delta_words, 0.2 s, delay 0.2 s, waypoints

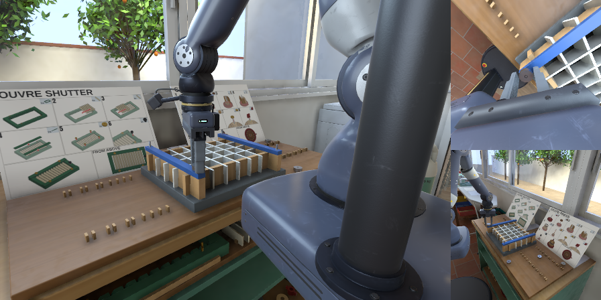R -58 194 523, 0 100 0, -30 0 95, 34. Base. Camera 317, 0 29 96, 100 -2 0

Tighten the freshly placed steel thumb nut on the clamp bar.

R right 0 ccw 50 B500500500
